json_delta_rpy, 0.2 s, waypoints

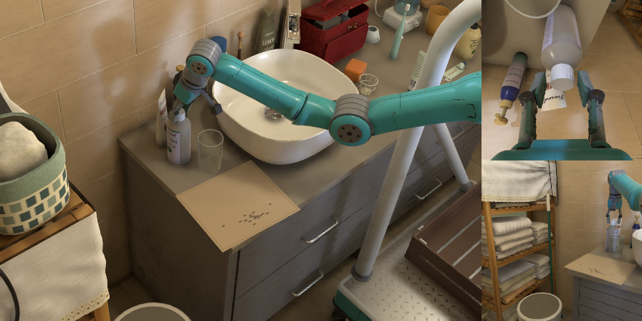R 747 -717 181, 7 -33 -94, 98 22 0, 44. Camera 1556 333 1340, -50 -49 -71, -75 66 7

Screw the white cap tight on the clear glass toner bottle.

{"arm": {"position": {"x": -0.1, "y": 0.1, "z": -0.8}, "rotation": {"roll": 0.1, "pitch": 0.0, "yaw": 27.0}}}
